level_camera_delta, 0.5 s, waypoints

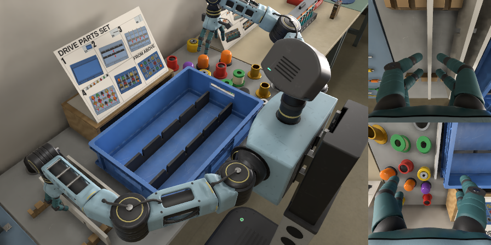R 116 761 1191, 0 100 0, -62 0 -79, 112, tips 19 -66 131, 19 66 131, -19 66 131, -19 -66 131. L -382 909 512, 1 100 0, 62 -1 78, 26, tips 19 21 131, 19 -21 131, -19 -21 131, -19 21 131. Base. Camera 1021, 0 73 68, 100 0 0

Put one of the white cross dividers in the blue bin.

R500500500500500500500t500500500i500500500m500500500r500500500 L502546501500500501501t500500500i500500500m500500500r500500500 B500500500
